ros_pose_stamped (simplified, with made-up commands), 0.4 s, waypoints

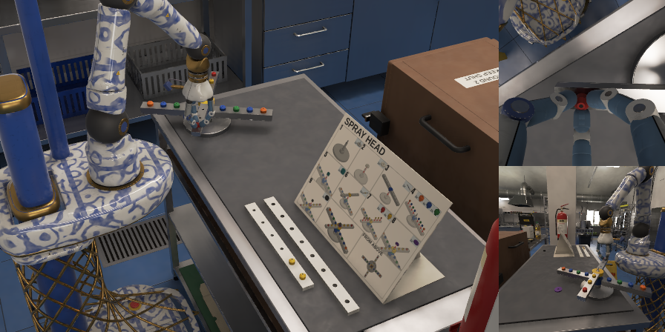R 353 118 123, -7 -2 -100, 88 47 -8, 11, tips 0 -15 146, 12 7 146, -11 6 146. Base. Camera -191 -1420 1206, 34 72 -61, 91 -43 0
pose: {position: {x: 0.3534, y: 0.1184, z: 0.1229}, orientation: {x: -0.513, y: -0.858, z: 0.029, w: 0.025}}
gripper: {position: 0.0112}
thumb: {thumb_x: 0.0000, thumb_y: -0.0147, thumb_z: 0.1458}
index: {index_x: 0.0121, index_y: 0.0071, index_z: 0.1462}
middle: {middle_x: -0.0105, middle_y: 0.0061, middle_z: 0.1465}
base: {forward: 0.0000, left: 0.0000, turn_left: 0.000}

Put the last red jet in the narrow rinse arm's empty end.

pose: {position: {x: 0.3534, y: 0.1183, z: 0.1230}, orientation: {x: -0.513, y: -0.858, z: 0.029, w: 0.025}}
gripper: {position: 0.0158}
thumb: {thumb_x: 0.0000, thumb_y: -0.0175, thumb_z: 0.1456}
index: {index_x: 0.0144, index_y: 0.0085, index_z: 0.1463}
middle: {middle_x: -0.0127, middle_y: 0.0076, middle_z: 0.1465}
